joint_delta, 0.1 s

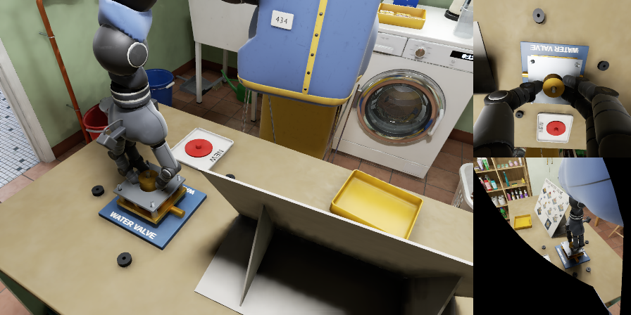R joints 124 31 -122 111 -68 22 -97, 723 -156 95, -1 0 -100, -13 -99 0, 34, tips 0 -29 176, 15 29 178, -15 28 178. Torso joints 581. Camera 1090 161 552, -71 -25 -66, -36 93 3

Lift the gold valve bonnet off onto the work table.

R500500500500500500500481t500518494i500486496m500486496
